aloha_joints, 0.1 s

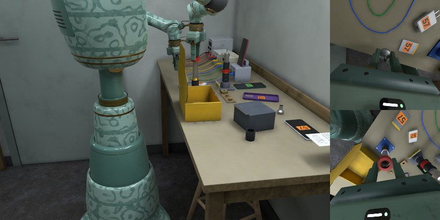R joints 63 15 -90 84 -145 96 -79, 415 -32 1020, 0 1 -100, 86 52 0, 39. L joints 48 28 -78 68 -145 76 3, 465 202 910, 6 -2 -100, -32 -95 0, 28. Torso joints 552. Base. Camera -441 -1150 1346, 48 79 -39, 85 -53 -3
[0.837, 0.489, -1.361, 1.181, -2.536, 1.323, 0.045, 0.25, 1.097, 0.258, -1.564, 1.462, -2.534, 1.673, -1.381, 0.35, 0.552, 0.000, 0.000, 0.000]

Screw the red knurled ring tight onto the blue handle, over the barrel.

[0.837, 0.489, -1.361, 1.180, -2.535, 1.323, 0.045, 0.16, 1.087, 0.254, -1.566, 1.447, -2.536, 1.659, -1.382, 0.28, 0.552, 0.000, 0.000, 0.000]
